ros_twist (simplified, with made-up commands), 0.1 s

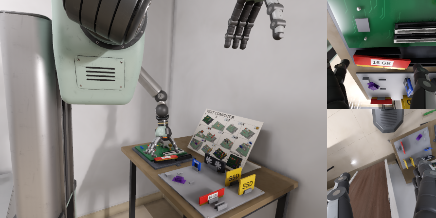R 385 -143 574, 0 0 -100, 0 100 0, 126, tips 0 -75 145, 23 74 147, 0 74 147, -23 74 147. L 328 436 55, 7 -28 -96, 97 23 0, 126, tips 0 76 145, 23 -103 129, 0 -74 146, -23 -102 129. Base. Camera 91 -561 482, 21 96 -18, 98 -20 5

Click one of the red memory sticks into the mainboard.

right_twist: {linear: {x: 0.000, y: 0.000, z: 0.000}, angular: {x: 0.00, y: 0.00, z: 0.00}}
right_gripper: {position: 0.126}
right_thumb: {thumb_x: 0.000, thumb_y: 0.000, thumb_z: 0.000}
right_index: {index_x: 0.000, index_y: 0.000, index_z: 0.000}
right_middle: {middle_x: 0.000, middle_y: 0.000, middle_z: 0.000}
right_ring: {ring_x: 0.000, ring_y: 0.000, ring_z: 0.000}
left_twist: {linear: {x: 0.003, y: 0.002, z: -0.048}, angular: {x: 0.00, y: 0.00, z: 0.00}}
left_gripper: {position: 0.126}
left_thumb: {thumb_x: 0.000, thumb_y: 0.000, thumb_z: 0.000}
left_index: {index_x: 0.000, index_y: 0.000, index_z: 0.000}
left_middle: {middle_x: 0.000, middle_y: 0.000, middle_z: 0.000}
left_ring: {ring_x: 0.000, ring_y: 0.000, ring_z: 0.000}
cmd_vel: {linear: {x: 0.000, y: 0.000}, angular: {z: 0.00}}
